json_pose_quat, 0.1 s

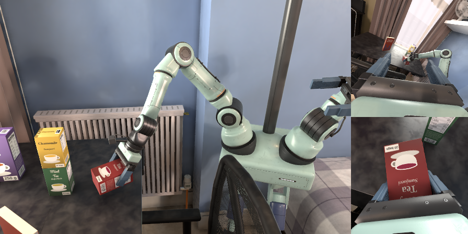R 301 -541 872, 34 -44 -83, -63 -76 14, 83. L 261 88 1253, 29 -96 -7, -90 -29 33, 94. Camera 1016 -91 1530, -85 -26 -45, -29 96 1
{"right": {"position": [0.301, -0.541, 0.872], "rotation": [0.159, 0.906, -0.307, 0.243], "gripper": 0.083}, "left": {"position": [0.261, 0.088, 1.253], "rotation": [0.493, 0.651, -0.333, 0.471], "gripper": 0.094}}

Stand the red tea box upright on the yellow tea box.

{"right": {"position": [0.302, -0.545, 0.903], "rotation": [0.198, 0.935, -0.208, 0.206], "gripper": 0.081}}
